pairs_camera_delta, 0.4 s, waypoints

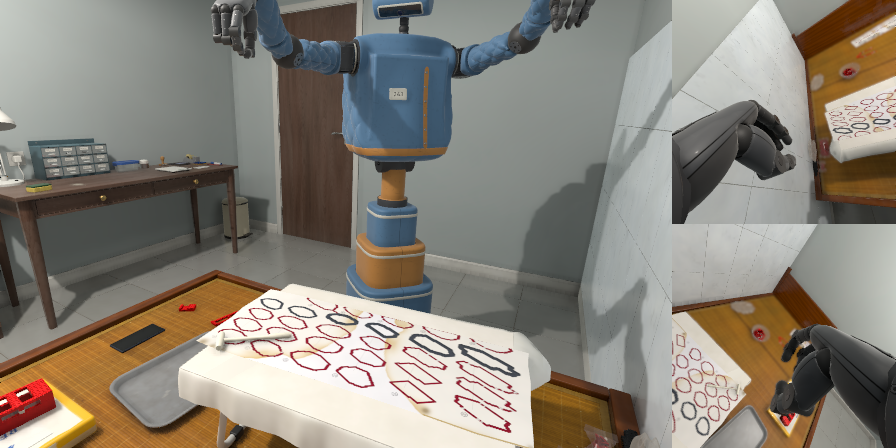R -186 -329 730, -1 96 28, -20 28 -94, 17, tips 17 23 107, 26 69 109, 6 44 75, -13 40 67. L 501 -449 826, -2 96 28, 9 -28 96, 15, tips 17 -31 123, 25 -62 124, 6 -63 124, -14 -63 121. Camera 732, 1 -96 -28

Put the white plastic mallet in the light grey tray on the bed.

R: position x=-1 y=+97 z=+28 grip=-1 thumb thumb_x=+0 thumb_y=+0 thumb_z=+0 index index_x=+0 index_y=+1 index_z=-1 middle middle_x=+0 middle_y=+0 middle_z=+0 ring ring_x=+0 ring_y=-1 ring_z=+0 | L: position x=-1 y=+98 z=+28 rotation rx=-0.1 ry=-0.1 rz=-0.1 grip=+1 thumb thumb_x=+0 thumb_y=+0 thumb_z=+0 index index_x=+0 index_y=+0 index_z=+0 middle middle_x=+0 middle_y=-1 middle_z=+0 ring ring_x=+0 ring_y=+0 ring_z=+0
